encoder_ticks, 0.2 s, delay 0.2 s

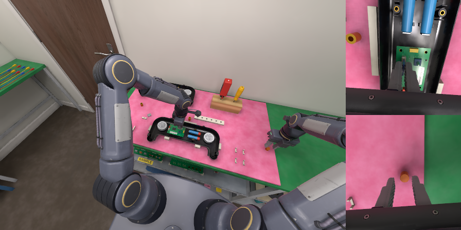R joints 24 37 0 90 -25 48 -8, 477 -400 55, 0 0 -100, 1 -100 0, 29. L joints -5 44 13 102 -39 47 -46, 458 99 59, 0 -1 -100, -100 2 0, 5. Torso joints 530. Base. Camera 44 20 716, 58 17 -80, 29 -96 0
2316,2466,2051,3071,1759,2596,1961,29,1991,2554,2191,3209,1599,2581,1527,5,530,0,0,2048

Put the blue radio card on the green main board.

2321,2479,2049,3070,1757,2583,1960,29,1983,2565,2181,3210,1588,2571,1540,0,529,0,0,2048
